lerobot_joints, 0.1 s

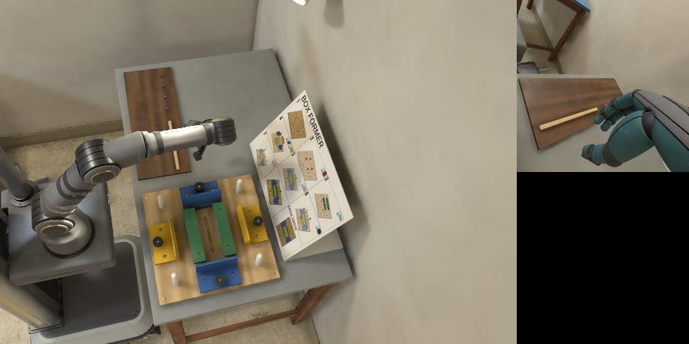R joints 0 29 10 73 32 90 -111, 464 149 167, 0 3 -100, -45 89 3, 29, tips 13 18 105, 20 60 106, 5 60 105. Torso joints 432. Base. Camera 354 -593 1375, 20 44 -88, 97 -24 9
{"j1.pos": 0.1, "j2.pos": 29.2, "j3.pos": 9.8, "j4.pos": 73.5, "j5.pos": 32.0, "j6.pos": 90.4, "j7.pos": -111.3, "grip.pos": 36, "thumb_x.pos": 12.7, "thumb_y.pos": 18.2, "thumb_z.pos": 104.8, "index_x.pos": 19.9, "index_y.pos": 60.1, "index_z.pos": 105.5, "middle_x.pos": 5.4, "middle_y.pos": 60.2, "middle_z.pos": 105.2, "t1.pos": 431.9, "forward.pos": 0.0, "left.pos": 0.0, "turn_left.pos": 0.0}

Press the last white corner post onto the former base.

{"done": true}
